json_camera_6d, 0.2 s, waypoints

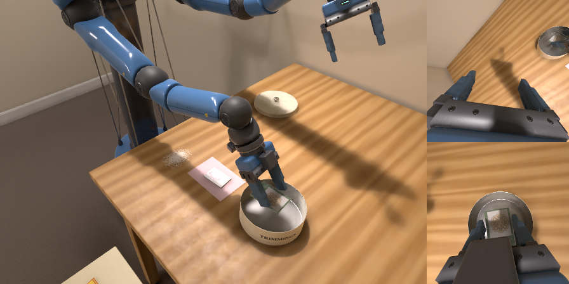R 146 127 730, 43 87 24, -68 49 -54, 60. L 343 -224 708, 36 92 18, -88 27 38, 94. Camera 673, -1 -75 -66
{"right": {"position": [0.146, 0.127, 0.730], "rotation": [0.592, -0.066, -0.804, -0.684, 0.487, -0.543], "gripper": 0.060}, "left": {"position": [0.343, -0.224, 0.708], "rotation": [-0.300, 0.295, -0.907, -0.883, 0.274, 0.381], "gripper": 0.094}}

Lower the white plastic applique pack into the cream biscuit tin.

{"right": {"position": [0.147, 0.147, 0.746], "rotation": [0.593, -0.067, -0.803, -0.682, 0.488, -0.545], "gripper": 0.054}, "left": {"position": [0.343, -0.224, 0.708], "rotation": [-0.300, 0.295, -0.907, -0.883, 0.274, 0.381], "gripper": 0.094}}
